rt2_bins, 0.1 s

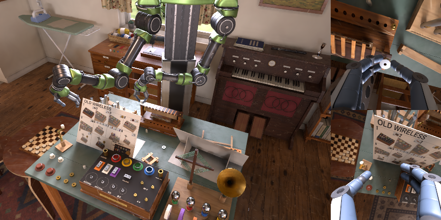R 418 -655 358, -24 17 -96, 11 98 14, 65, tips 0 -42 145, 12 40 146, -12 41 147. L 119 -277 153, 1 4 -100, -26 -97 -4, 15, tips 0 17 145, 12 -14 147, -12 -16 147. Base. Camera 1405 -209 1133, -77 6 -64, 5 100 3

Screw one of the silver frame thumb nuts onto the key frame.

0 128 128 128 128 128 128 121 128 128 128 128 128 128 128 128 128 128 128 125 128 128 128 255 128 128 128 128 128 128 128 128 128 128 128 128
